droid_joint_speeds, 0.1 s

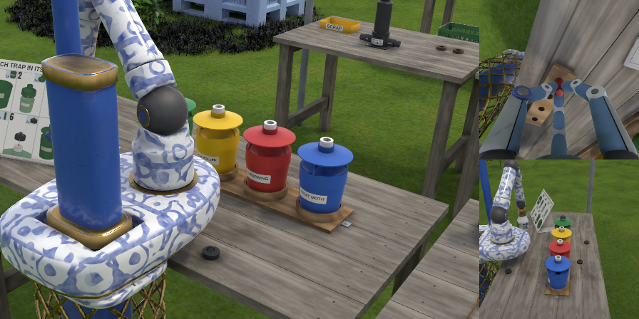R joints -79 36 3 129 -8 15 91, 113 342 57, 0 0 -100, 100 -4 0, 8, tips 0 -11 145, 11 6 145, -10 6 145. Torso joints 582. Base. Camera -883 -861 875, 74 51 -44, 58 -81 4

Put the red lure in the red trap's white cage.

[0.23, -0.43, 0.10, 0.10, 0.04, 0.32, -0.18, 0.95, 0.000, 0.000, 0.000, 0.000, 0.000, 0.000, 0.000, 0.000, 0.000, 0.000, 0.000, 0.000, 0.00]
